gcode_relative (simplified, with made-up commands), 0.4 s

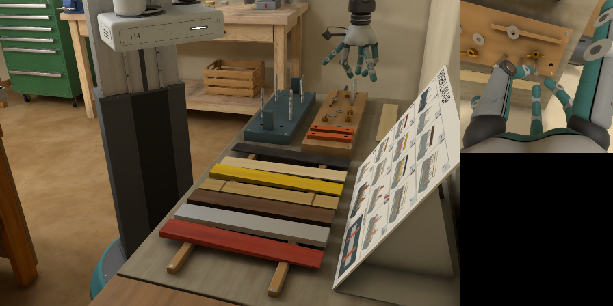R 298 602 82, 0 0 -100, -4 100 0, 29, tips 0 -23 147, 113 -37 129, 13 18 146, -13 19 146, -113 -37 129. Camera 1382 -328 491, -82 37 -44, 43 90 -5

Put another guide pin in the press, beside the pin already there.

G91 G1 X-0.6 Y1.0 Z-25.0 A0.2 B-0.1 C0.0 S28.9
